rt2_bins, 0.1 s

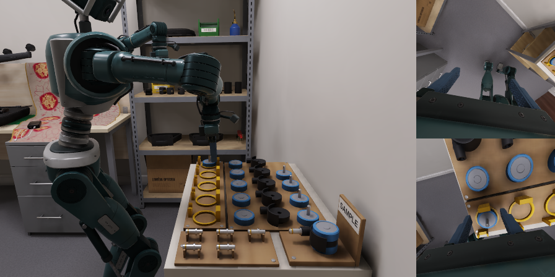R 401 -208 46, 6 -3 -100, -42 -91 0, 63. L 331 217 301, 0 0 -100, 0 -100 0, 110. Base. Camera 11 -1088 387, 37 89 -28, 92 -39 -2

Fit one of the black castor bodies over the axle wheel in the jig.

0 143 121 129 129 129 128 108 128 128 128 128 128 128 0 128 128 128
